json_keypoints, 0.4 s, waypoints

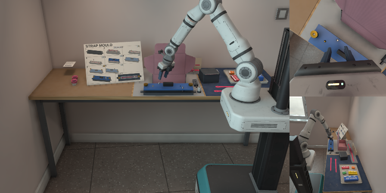R 509 -339 109, 22 -25 -94, -74 -67 0, 42. Base. Camera 535 1388 839, 5 -89 -45, -100 -5 -1
{"arm": {"points": [482.2, -309.5, 222.3, 531.6, -318.7, 109.1, 485.4, -360.1, 109.3]}, "base": [0.0, 0.0, 0.000]}

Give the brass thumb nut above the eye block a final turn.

{"arm": {"points": [509.3, -322.5, 222.7, 557.4, -306.5, 109.6, 537.2, -365.1, 109.7]}, "base": [0.3, 0.0, 0.000]}
